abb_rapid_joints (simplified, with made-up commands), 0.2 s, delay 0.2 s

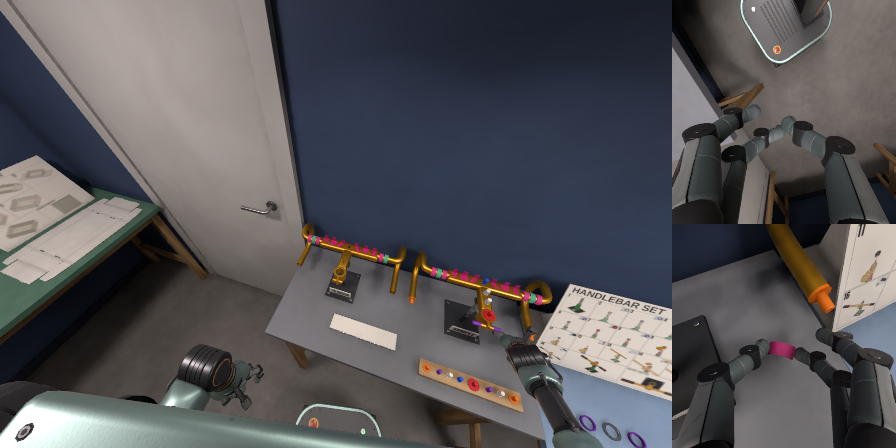R joints -8 29 67 -4 -32 140, 428 -569 849, 47 -43 -77, -60 -80 7, 38, tips 0 -25 148, 12 43 147, -12 18 147. L joints -42 14 128 12 -87 -27, 193 268 943, -2 -2 -100, -81 58 0, 8, tips 0 6 144, 12 -33 146, -12 -5 145. Torso joints 932. Base. Head 6 47. Camera 132 7 1693, 68 7 -73, 11 -99 0
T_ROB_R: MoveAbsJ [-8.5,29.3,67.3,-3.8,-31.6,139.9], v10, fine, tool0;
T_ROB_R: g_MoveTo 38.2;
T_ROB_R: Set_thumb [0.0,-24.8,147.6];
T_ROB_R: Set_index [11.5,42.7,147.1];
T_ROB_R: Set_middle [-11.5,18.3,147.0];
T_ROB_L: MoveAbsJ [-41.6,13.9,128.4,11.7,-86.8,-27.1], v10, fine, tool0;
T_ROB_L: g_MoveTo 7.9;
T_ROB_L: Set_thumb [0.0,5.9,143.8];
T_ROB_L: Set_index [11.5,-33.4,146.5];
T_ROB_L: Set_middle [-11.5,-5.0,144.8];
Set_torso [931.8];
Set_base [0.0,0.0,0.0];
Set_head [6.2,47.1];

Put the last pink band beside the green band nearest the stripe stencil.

T_ROB_R: MoveAbsJ [-27.9,30.7,89.3,-3.0,-18.5,140.1], v500, fine, tool0;
T_ROB_R: g_MoveTo 23.5;
T_ROB_R: Set_thumb [0.0,-21.8,146.9];
T_ROB_R: Set_index [11.5,42.0,147.0];
T_ROB_R: Set_middle [-11.5,13.1,145.8];
T_ROB_L: MoveAbsJ [-41.5,13.9,128.4,11.7,-86.8,-27.1], v10, fine, tool0;
T_ROB_L: g_MoveTo 6.9;
T_ROB_L: Set_thumb [0.0,5.3,143.6];
T_ROB_L: Set_index [11.5,-33.0,146.4];
T_ROB_L: Set_middle [-11.5,-4.5,144.6];
Set_base [-0.2,0.0,0.0];
